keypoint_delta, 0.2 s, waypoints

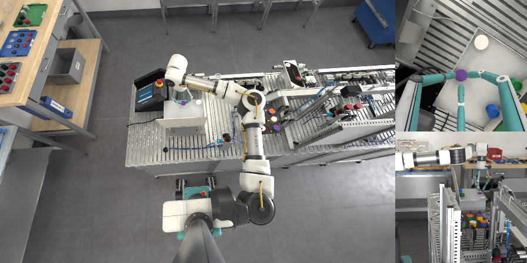R -92 855 537, 0 100 0, 7 0 -100, 29, tips 0 -21 199, 18 10 199, -18 10 200. Camera 978, 0 93 36, 100 0 0

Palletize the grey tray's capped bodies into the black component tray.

R500507500499500505500500496t500500500i500500500m500500500
